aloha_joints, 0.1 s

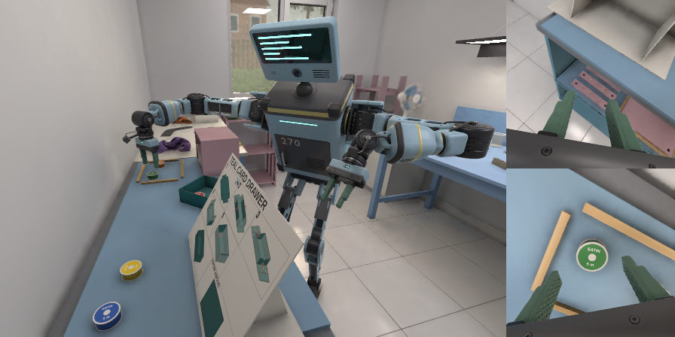R joints 141 74 -119 76 -82 83 3, 487 -595 88, 0 1 -100, -5 -100 -1, 79. L joints 125 73 -98 140 49 -61 63, 486 248 145, 68 -20 -70, -28 -96 0, 40. Torso joints 371. Base. Camera 1154 383 509, -79 -48 -38, -53 85 1
[2.181, 1.269, -1.714, 2.443, 0.863, -1.059, 1.093, 0.37, 2.465, 1.300, -2.085, 1.330, -1.428, 1.454, 0.047, 0.72, 0.371, 0.000, 0.000, 0.000]

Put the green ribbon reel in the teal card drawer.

[2.181, 1.268, -1.714, 2.443, 0.863, -1.059, 1.093, 0.37, 2.433, 1.299, -2.089, 1.327, -1.431, 1.419, 0.045, 0.66, 0.371, 0.000, 0.000, 0.000]
